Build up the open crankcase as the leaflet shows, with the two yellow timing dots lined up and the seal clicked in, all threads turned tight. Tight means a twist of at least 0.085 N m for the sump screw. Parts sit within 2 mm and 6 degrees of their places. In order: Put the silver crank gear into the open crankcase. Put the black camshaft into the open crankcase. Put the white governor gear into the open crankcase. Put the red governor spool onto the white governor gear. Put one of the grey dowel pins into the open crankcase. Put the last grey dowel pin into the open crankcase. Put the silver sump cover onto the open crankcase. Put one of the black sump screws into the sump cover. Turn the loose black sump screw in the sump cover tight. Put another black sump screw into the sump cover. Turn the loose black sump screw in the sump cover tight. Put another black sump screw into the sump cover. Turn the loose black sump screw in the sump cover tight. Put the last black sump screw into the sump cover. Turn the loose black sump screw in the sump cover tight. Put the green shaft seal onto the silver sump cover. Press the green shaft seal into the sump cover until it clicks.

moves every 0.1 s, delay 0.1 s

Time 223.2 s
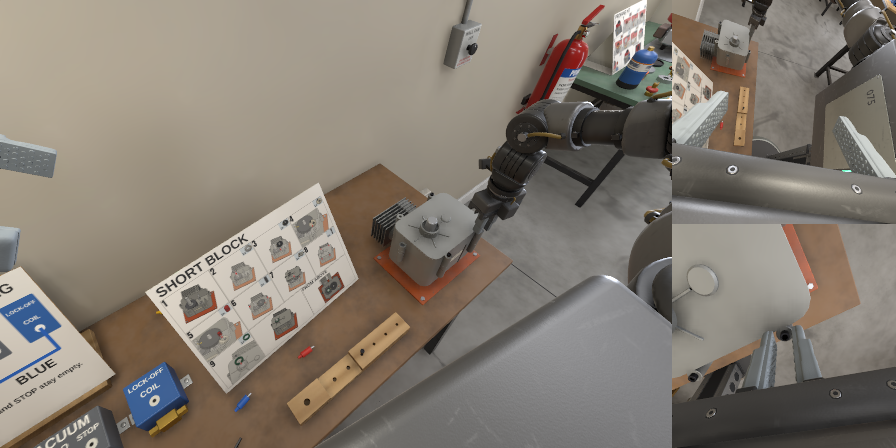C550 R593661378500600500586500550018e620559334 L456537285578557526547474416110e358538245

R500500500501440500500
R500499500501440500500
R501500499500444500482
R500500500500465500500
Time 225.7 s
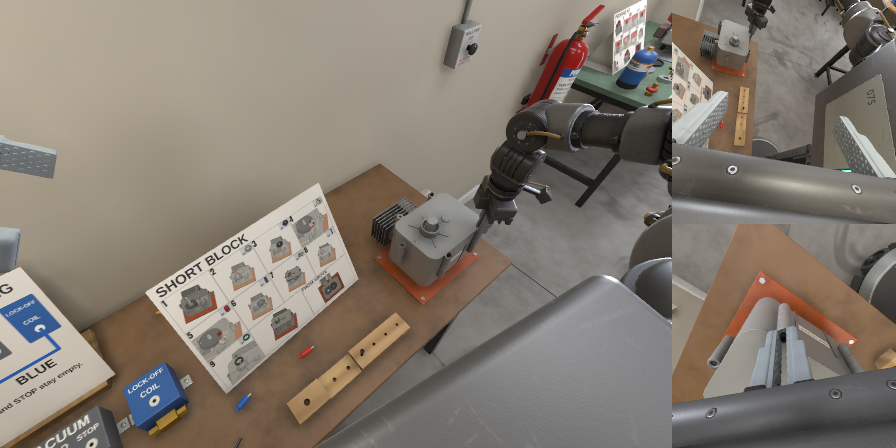C550 R593661378501600500482500402008e621562333 L456537285578557526547474416110e358538245

R499501498499561500500
R499501498499561500500
R499501499499561500500
R499501499499561500500e499502500
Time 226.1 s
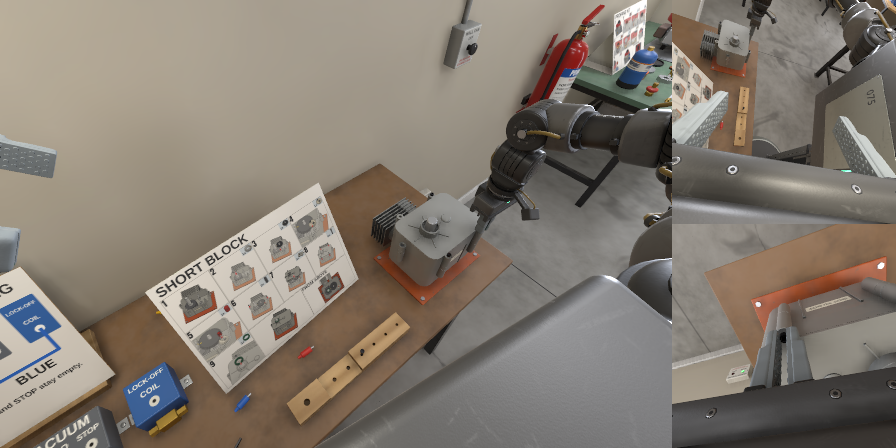C550 R593661378500600500411500454008e621563333 L456537285578557526547474416110e357538245

R499501499500561500500
R499501499500560500500
R499501499500557501510
R499501499500536501500
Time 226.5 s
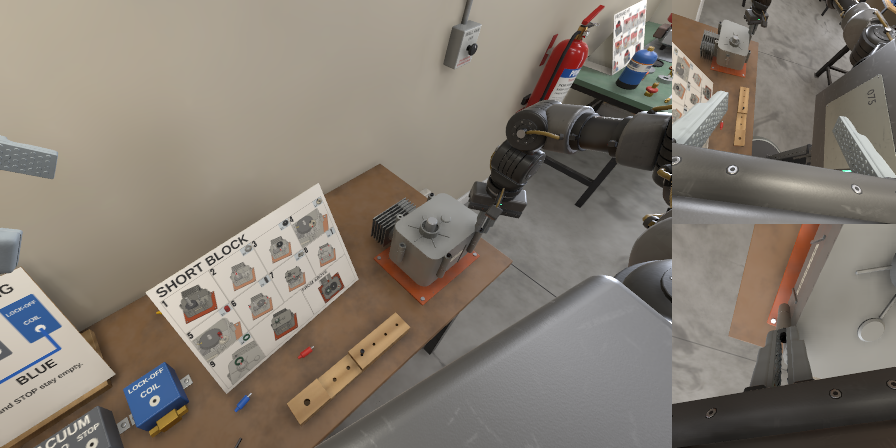C550 R593661378500600500408501539008e621565333 L456537285578557526547474416110e358538245

hold
R500500500
R500499500500496500500
R500499500500476500500e499496502
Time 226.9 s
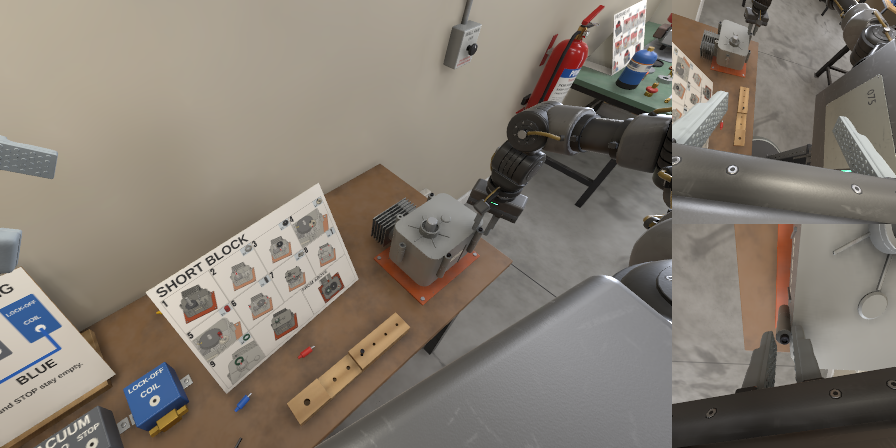C550 R593661378500600500418500557018e622566332 L456537285578557526547474416110e358538245

R500500500500453500500
R500500500500442500500
R500500499500440500500
R500500500500440500500
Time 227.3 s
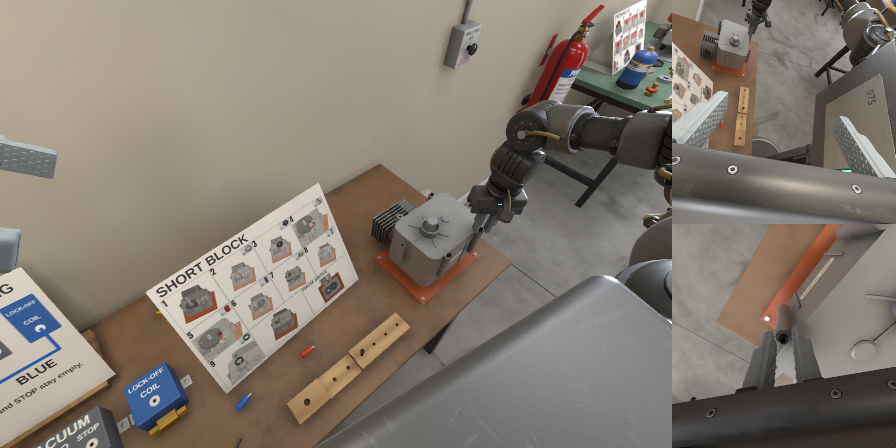C550 R593661378500600499400500492018e621564333 L456537285578557526547474416110e358538245

R500500500500440500500e498495503
R500500500500440500500
R500499500501439500500
R500500499501440500500
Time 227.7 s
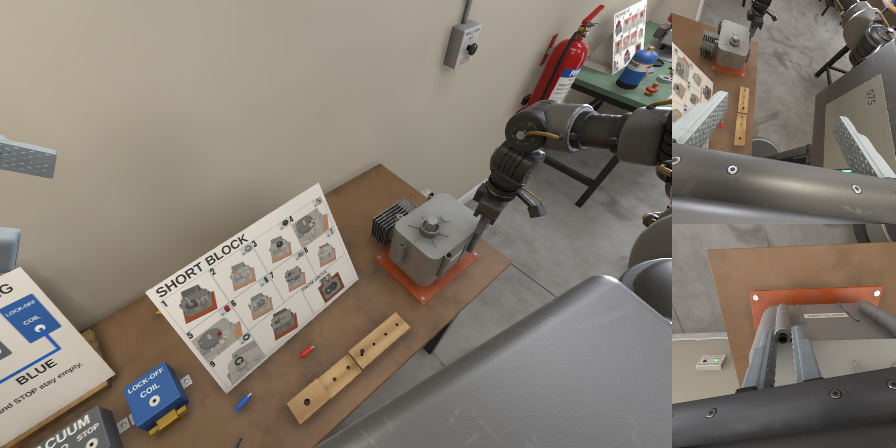C550 R593661378500600499444500417018e621563333 L456537285578557526547474416110e358538245

R500500499500440500500
R500500500500440500500
R500499501501440500500
R500499500501441500500e500494501
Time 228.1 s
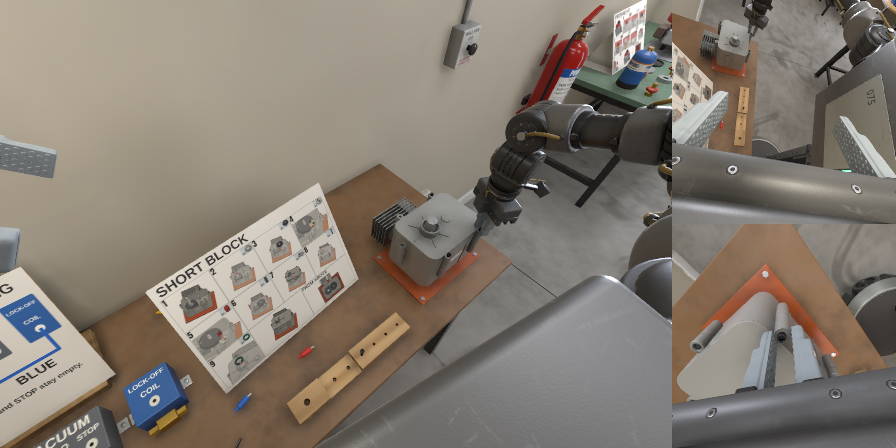C550 R593661378500600500530500405018e621562333 L456537285578557526547474416110e358538245

R500500500500440500500
R499500500500440500500
R500500500500439500500
R500500500501440500500
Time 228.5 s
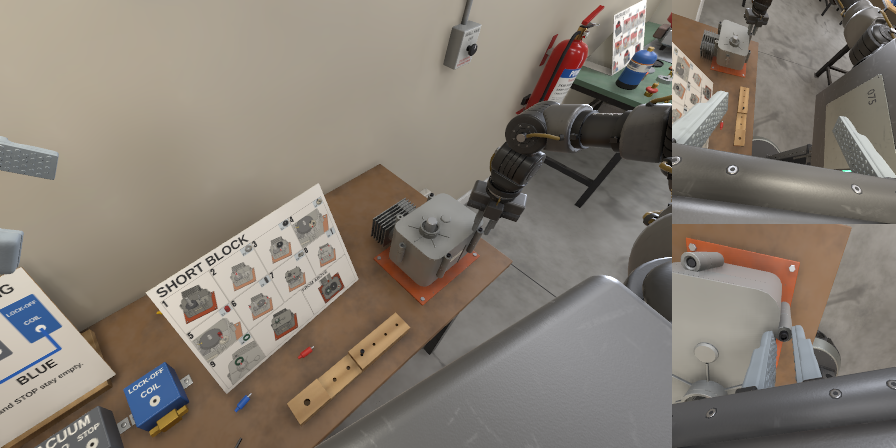C550 R593662378500600500593500464018e621561334 L456537285578556526547474416110e358538245

R500500500501440500500
R500500500500440500500e499496501
R500499500500440500500
R500499500500441500500
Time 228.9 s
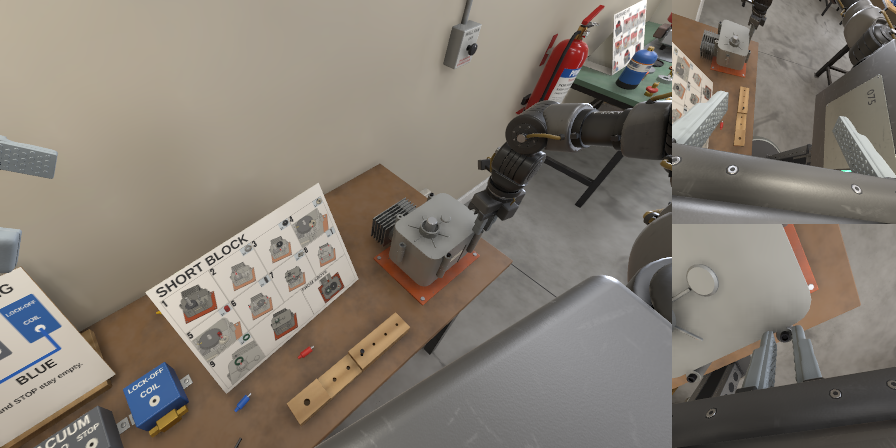C550 R593661378500600500586500551018e620559334 L456536285578557526547474416110e357537245

R500500499500440500500
R500500500500440500500e498493501
R500500500500444500482
R500500500500465500500
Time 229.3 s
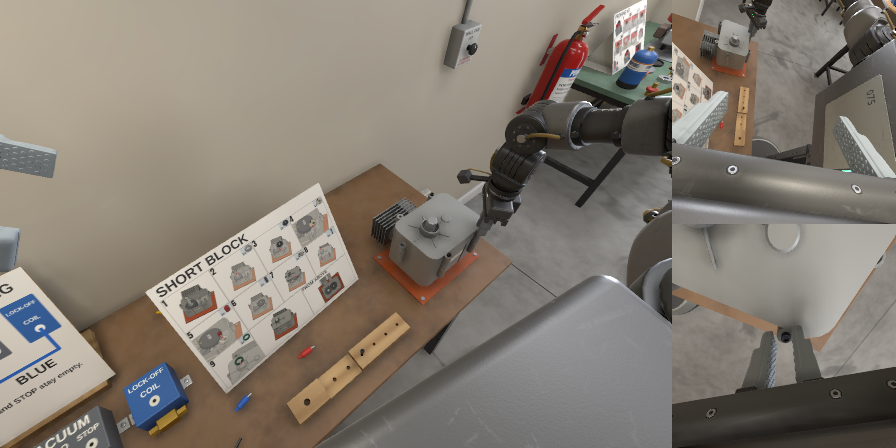C550 R593661378500600500514500599018e620558335 L456537285578557526547474416110e358538245

R500500499
hold
hold
hold
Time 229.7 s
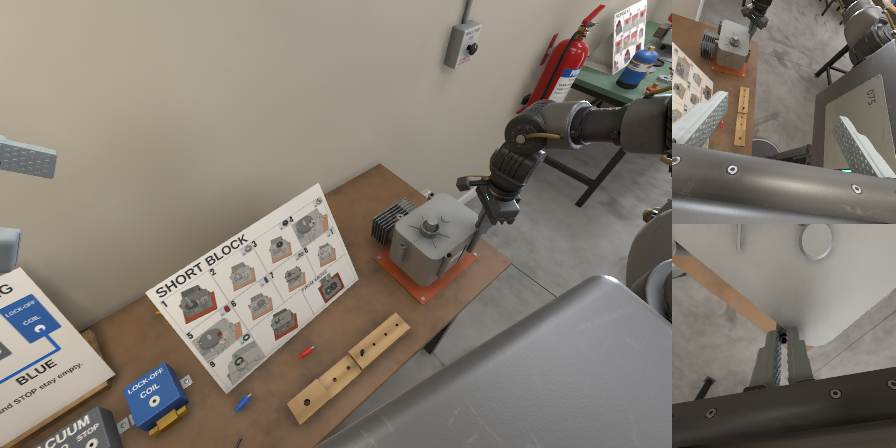C550 R593661378500600500494500600009e619557335 L456537285578557526547474416110e358538245

R500500498500504500500
R500500498500525500500
R500500498499547501500
R500500498499558501500
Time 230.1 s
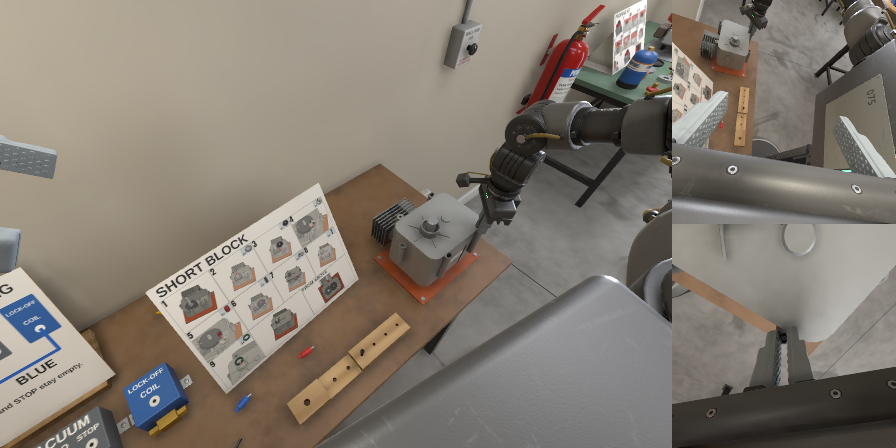C550 R593661378500600500519500598008e620557335 L456537285578557526547474416110e358538245

R500500498499561500500
R500500498499561500500
R500500498499561500500e500501500
R500500497499561500500
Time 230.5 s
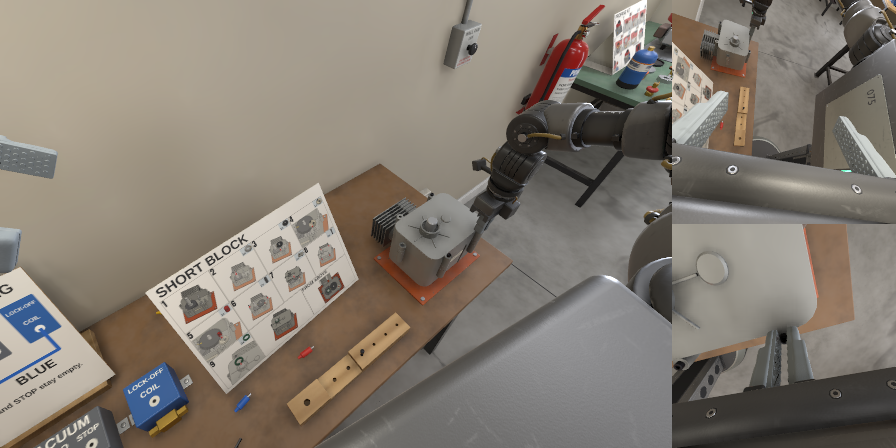C550 R593661379499600501588500547008e621559334 L456537285578557526547474416110e357538245

R499500497499561500500
R499500497499561500500
R499500497499560500500
R499500497499560501500
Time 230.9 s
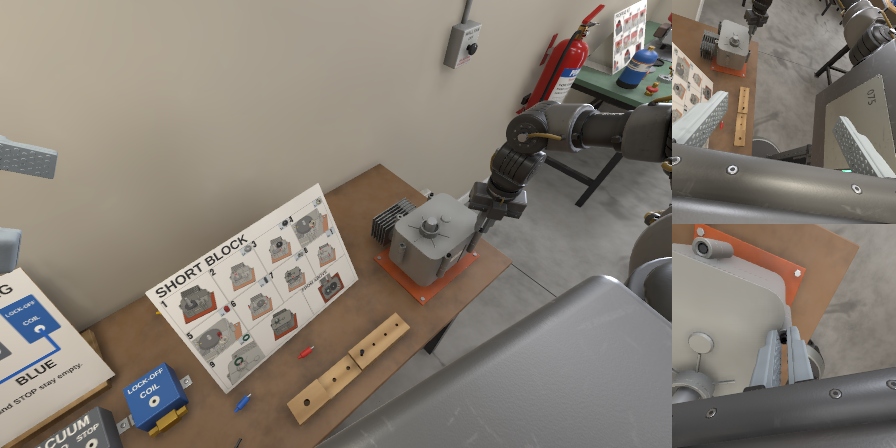C550 R593662379500600501592500460008e621560333 L456537285578557526547474416110e357538245

R499500497499561501500
R499500497499561500500e498501502
R498500497499561500500
R498500498499561501500
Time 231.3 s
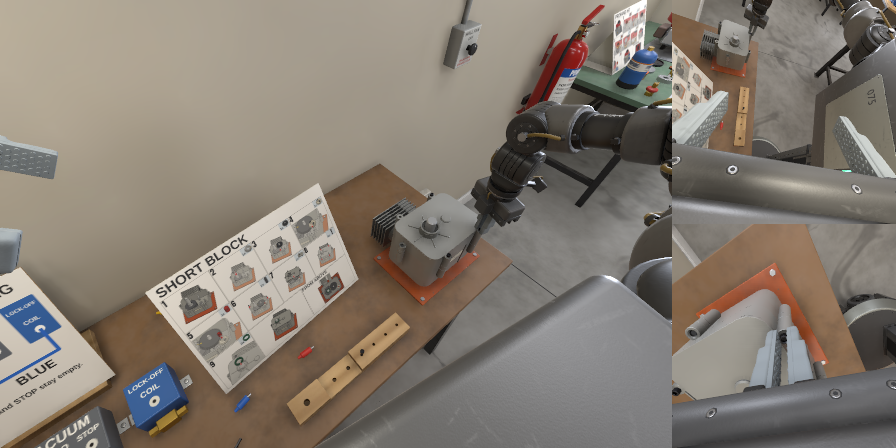C550 R593662378501600501526501404008e621562333 L456537285578557526547474416110e357538245

R498500498499561501500
R498500498499561501500
R498500498499561501500
R498500499499560501500e499501501
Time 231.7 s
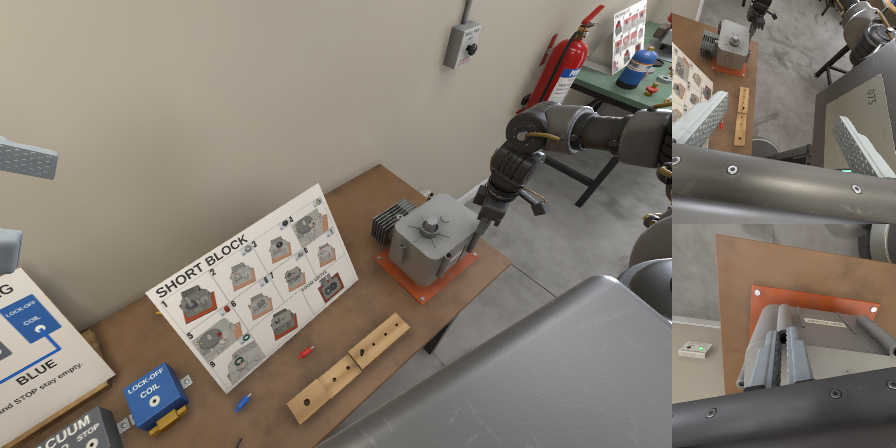C550 R593662378500600500440500420008e621563333 L456537285578557526547474416110e357538245

R499500499499560500500
R499500499499562500500
R499500499500562500500
R499500499500561500500
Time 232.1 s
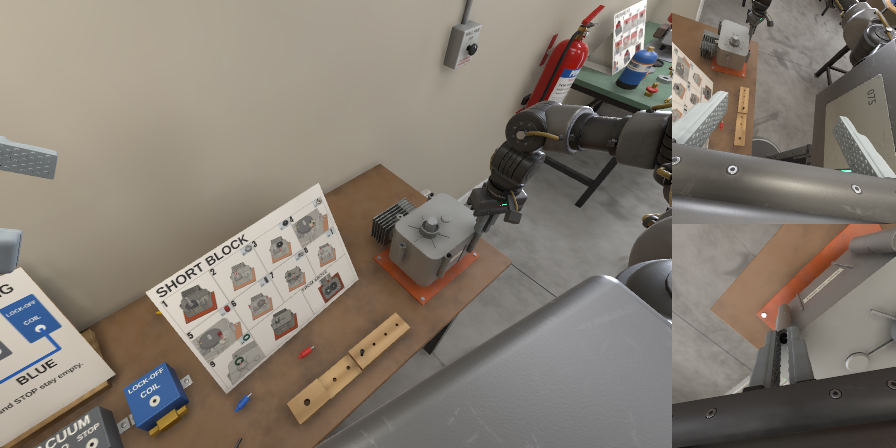C550 R593662378500600499400500497009e621564333 L456537285578557526547474416110e358538245

R499500499500556501510
R500500500500536501508
hold
R500500500500502500500
